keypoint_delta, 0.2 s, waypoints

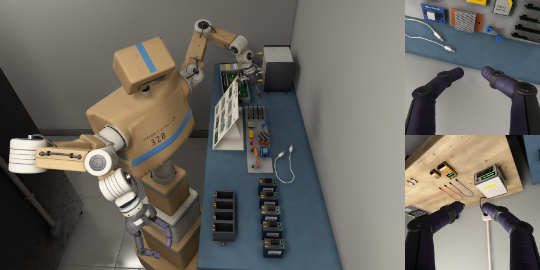R -161 800 370, 43 83 -37, 65 0 76, 25, tips 0 -21 146, 0 21 146. L 261 971 1314, 37 91 -18, -9 22 97, 24, tips 0 21 146, 0 -20 146. Base. Camera 1248, -4 69 72, 100 6 0

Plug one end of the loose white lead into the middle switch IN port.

R500500500502500504497500497t500500500i500500500 L504512488495501505499502506t500500500i500500500 B500500500
